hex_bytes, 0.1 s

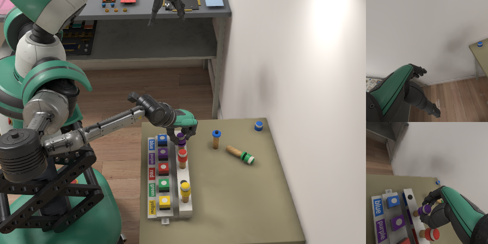R 1 862 875, 9 100 0, 71 -6 71, 20, tips 16 27 124, 24 62 126, 5 62 124, -10 43 55, -22 42 51. L -51 673 1258, 0 100 0, -91 0 -42, 96, tips 15 12 123, 21 -106 124, 4 -106 125, -13 -107 122, -28 -104 102. Base. Camera 960, 1 67 74, 100 -1 0

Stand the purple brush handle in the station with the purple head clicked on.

800800800800800800F54800800800800800800800800800800800800800800800800800800800800800000800800800800800800800800800800800800800800800800800800
